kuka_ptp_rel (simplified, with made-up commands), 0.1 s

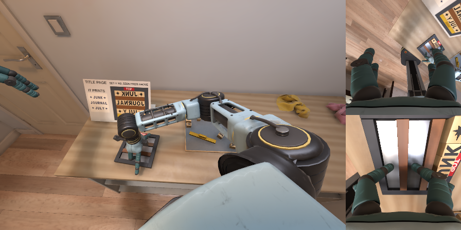R joints 60 30 -83 103 63 -88 117, 408 -66 25, 0 0 -100, 70 -71 0, 33, tips 19 -25 131, 19 24 132, -19 94 114, -19 -94 114. L joints 128 18 -122 56 -51 97 -60, 564 170 381, 0 0 -100, 0 -100 0, 112, tips 19 66 131, 19 -66 131, -19 -66 131, -19 66 131. Torso joints 705. Base. Head -36 50. Camera 117 -45 601, 52 -38 -77, -59 -81 0

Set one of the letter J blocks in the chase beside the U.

R: PTP_REL {A1 0.34, A2 0.15, A3 0.33, A4 0.52, A5 0.41, A6 -0.55, A7 0.18}
R: GRIP(32.2)
